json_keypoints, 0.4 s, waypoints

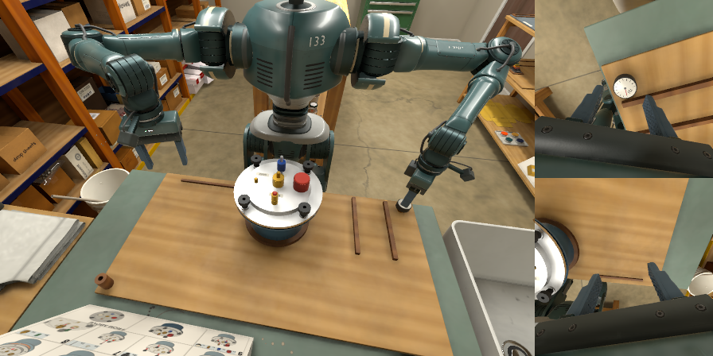R 387 -260 265, 1 1 -100, 32 -95 0, 70. L 245 393 84, 0 0 -100, 86 -51 0, 61. Base. Camera 774 51 676, -67 -12 -74, -16 99 -1
{"right": {"points": [386.2, -261.2, 385.4, 372.4, -217.8, 265.5, 401.6, -303.2, 265.2]}, "left": {"points": [245.7, 393.3, 203.8, 280.2, 372.1, 83.7, 210.1, 413.6, 83.9]}, "base": [0.0, 0.0, 0.000]}

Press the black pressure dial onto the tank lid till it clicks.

{"right": {"points": [387.4, -260.4, 385.2, 372.7, -217.6, 265.3, 401.7, -303.1, 265.2]}, "left": {"points": [246.6, 391.4, 194.5, 278.2, 376.5, 74.4, 214.9, 407.3, 74.6]}, "base": [0.0, -0.1, 0.000]}
